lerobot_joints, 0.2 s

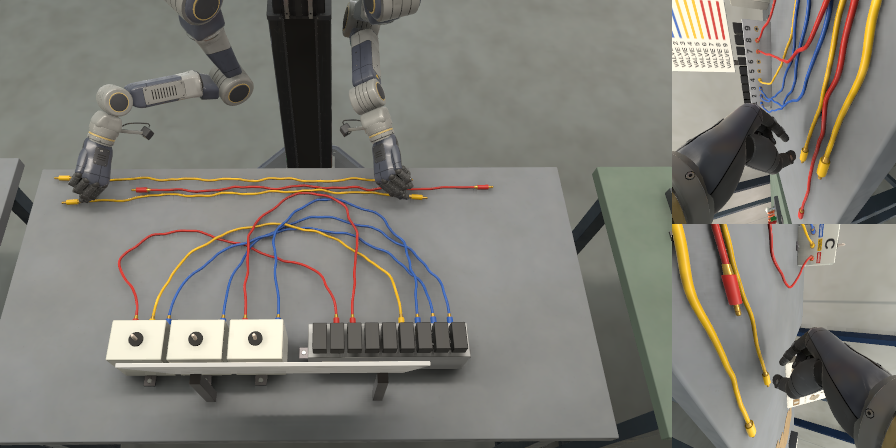R joints 49 -4 9 111 33 -58 -95, 364 -512 42, 25 -69 -68, 95 30 4, 8, tips 15 31 124, 15 63 125, 7 44 74, -10 40 66, -21 39 60. L joints 18 -34 -24 128 -44 -44 -22, 361 258 43, 27 68 -68, -95 32 -5, 7, tips 15 -31 125, 16 -62 126, 6 -44 74, -10 -40 66, -22 -39 60. Torso joints 608. Base. Camera 1076 81 1202, -47 1 -88, 1 100 0
{"right_j1.pos": 48.9, "right_j2.pos": -4.0, "right_j3.pos": 8.8, "right_j4.pos": 111.3, "right_j5.pos": 33.0, "right_j6.pos": -57.6, "right_j7.pos": -95.4, "right_grip.pos": 8, "right_thumb_x.pos": 14.9, "right_thumb_y.pos": 30.8, "right_thumb_z.pos": 124.2, "right_index_x.pos": 15.4, "right_index_y.pos": 62.7, "right_index_z.pos": 125.2, "right_middle_x.pos": 6.5, "right_middle_y.pos": 44.0, "right_middle_z.pos": 74.3, "right_ring_x.pos": -9.8, "right_ring_y.pos": 40.4, "right_ring_z.pos": 66.0, "right_little_x.pos": -21.3, "right_little_y.pos": 38.8, "right_little_z.pos": 59.6, "left_j1.pos": 18.1, "left_j2.pos": -33.9, "left_j3.pos": -23.6, "left_j4.pos": 127.6, "left_j5.pos": -44.4, "left_j6.pos": -43.7, "left_j7.pos": -21.5, "left_grip.pos": 8, "left_thumb_x.pos": 15.4, "left_thumb_y.pos": -30.7, "left_thumb_z.pos": 124.6, "left_index_x.pos": 15.7, "left_index_y.pos": -62.4, "left_index_z.pos": 125.7, "left_middle_x.pos": 6.1, "left_middle_y.pos": -43.9, "left_middle_z.pos": 73.9, "left_ring_x.pos": -10.0, "left_ring_y.pos": -40.4, "left_ring_z.pos": 66.1, "left_little_x.pos": -21.6, "left_little_y.pos": -39.0, "left_little_z.pos": 59.8, "t1.pos": 608.4, "forward.pos": 0.0, "left.pos": 0.0, "turn_left.pos": 0.0}

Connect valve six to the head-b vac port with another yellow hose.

{"right_j1.pos": 48.9, "right_j2.pos": -4.2, "right_j3.pos": 9.1, "right_j4.pos": 108.2, "right_j5.pos": 34.9, "right_j6.pos": -55.2, "right_j7.pos": -98.3, "right_grip.pos": 8, "right_thumb_x.pos": 15.0, "right_thumb_y.pos": 30.3, "right_thumb_z.pos": 124.1, "right_index_x.pos": 15.4, "right_index_y.pos": 62.7, "right_index_z.pos": 125.1, "right_middle_x.pos": 6.5, "right_middle_y.pos": 44.0, "right_middle_z.pos": 73.9, "right_ring_x.pos": -9.9, "right_ring_y.pos": 40.6, "right_ring_z.pos": 65.9, "right_little_x.pos": -21.0, "right_little_y.pos": 39.1, "right_little_z.pos": 59.3, "left_j1.pos": 17.5, "left_j2.pos": -34.5, "left_j3.pos": -21.6, "left_j4.pos": 125.0, "left_j5.pos": -43.5, "left_j6.pos": -40.5, "left_j7.pos": -21.1, "left_grip.pos": 7, "left_thumb_x.pos": 16.0, "left_thumb_y.pos": -30.7, "left_thumb_z.pos": 124.6, "left_index_x.pos": 15.6, "left_index_y.pos": -62.2, "left_index_z.pos": 125.7, "left_middle_x.pos": 6.1, "left_middle_y.pos": -43.9, "left_middle_z.pos": 73.4, "left_ring_x.pos": -10.0, "left_ring_y.pos": -40.4, "left_ring_z.pos": 65.6, "left_little_x.pos": -21.3, "left_little_y.pos": -39.2, "left_little_z.pos": 59.5, "t1.pos": 608.4, "forward.pos": 0.0, "left.pos": 0.0, "turn_left.pos": 0.0}
